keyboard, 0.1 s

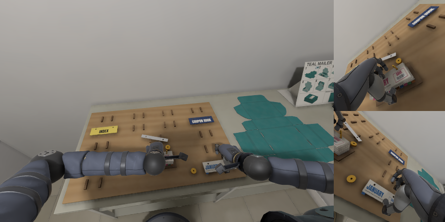R 241 608 253, 0 100 0, -13 0 99, 37, tips 15 11 113, 15 82 114, 6 43 74, -10 40 66, -22 39 59. L -33 631 279, 3 100 0, 13 -1 -99, 37, tips 15 -11 113, 15 -83 114, 6 -43 74, -10 -41 66, -22 -39 59. Base. Camera 1550, 0 73 68, 100 0 0

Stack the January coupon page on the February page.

R> f8 L> a1 r12
